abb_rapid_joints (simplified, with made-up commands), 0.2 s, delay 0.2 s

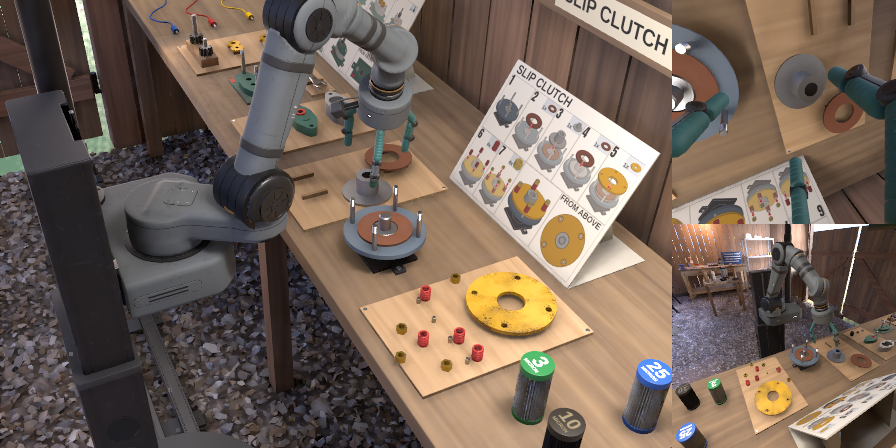R joints 32 -50 15 113 8 52 -42, 512 98 139, 7 30 -95, -51 83 22, 119. Torso joints 749. Base. Camera -142 -1132 1027, 33 72 -60, 91 -42 -1
MoveAbsJ [32.2,-49.5,15.3,112.9,8.1,52.4,-41.5], v10, fine, tool0;
g_MoveTo 118.8;
Set_torso [749.4];
Set_base [0.0,0.0,0.0];

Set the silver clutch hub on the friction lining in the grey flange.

MoveAbsJ [39.1,-58.5,24.6,112.9,32.9,40.2,-55.8], v200, fine, tool0;
